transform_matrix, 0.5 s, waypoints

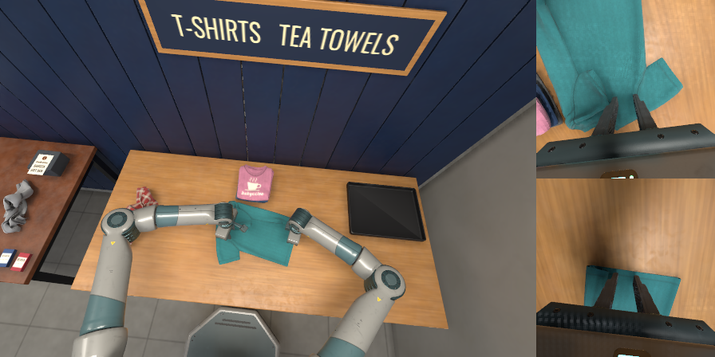R 598 -244 831, 1 0 -100, -98 21 -1, 35. L 584 46 838, 0 0 -100, -98 20 0, 35. Base. Camera 286 -121 1970, 47 2 -88, 11 -99 4
right matrix: -0.208 -0.978 0.007 0.598 -0.978 0.208 -0.002 -0.244 0.000 -0.007 -1.000 0.831; gripper: 0.035
left matrix: -0.204 -0.979 0.003 0.584 -0.979 0.204 0.002 0.046 -0.002 -0.002 -1.000 0.838; gripper: 0.035
base: 0.000 0.000 0.000

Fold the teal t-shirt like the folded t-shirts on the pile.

right matrix: -0.208 -0.978 0.002 0.596 -0.978 0.208 -0.001 -0.243 0.001 -0.003 -1.000 0.831
left matrix: -0.203 -0.979 -0.002 0.583 -0.979 0.203 0.004 0.046 -0.003 0.003 -1.000 0.838
